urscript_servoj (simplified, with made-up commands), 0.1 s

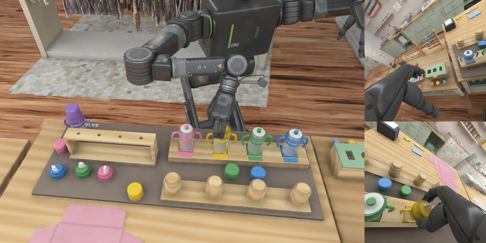R joints 98 50 -92 129 59 -107 117, 430 -228 141, 1 1 -100, 73 -68 0, 47, tips 15 15 124, 24 77 126, 6 77 125, -10 43 56, -22 42 51. L joints 117 64 -64 127 91 -103 62, 375 245 350, 0 0 -100, -100 0 0, 96, tips 15 12 123, 21 -106 124, 4 -106 125, -13 -107 122, -28 -104 102. Torso joints 234. Base. Camera 1029 -555 855, -67 20 -71, 30 95 -1
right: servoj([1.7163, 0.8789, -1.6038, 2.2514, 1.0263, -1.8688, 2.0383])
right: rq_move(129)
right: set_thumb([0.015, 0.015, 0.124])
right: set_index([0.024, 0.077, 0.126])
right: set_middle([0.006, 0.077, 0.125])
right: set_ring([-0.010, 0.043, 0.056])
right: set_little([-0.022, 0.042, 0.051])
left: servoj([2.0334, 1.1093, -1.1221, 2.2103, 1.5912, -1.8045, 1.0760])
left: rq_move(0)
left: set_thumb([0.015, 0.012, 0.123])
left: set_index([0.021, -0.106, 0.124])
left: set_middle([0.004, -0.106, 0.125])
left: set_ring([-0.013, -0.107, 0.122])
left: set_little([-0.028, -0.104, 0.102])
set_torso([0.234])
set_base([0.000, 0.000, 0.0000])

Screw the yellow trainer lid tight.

right: servoj([1.7902, 0.9142, -1.6747, 2.2749, 1.0281, -1.7708, 1.9308])
right: rq_move(125)
right: set_thumb([0.015, 0.014, 0.124])
right: set_index([0.024, 0.078, 0.125])
right: set_middle([0.006, 0.079, 0.126])
right: set_ring([-0.009, 0.043, 0.056])
right: set_little([-0.021, 0.041, 0.052])
left: servoj([2.0408, 1.1062, -1.1183, 2.2068, 1.5965, -1.8102, 1.0765])
set_torso([0.232])
set_base([0.000, 0.000, 0.0006])
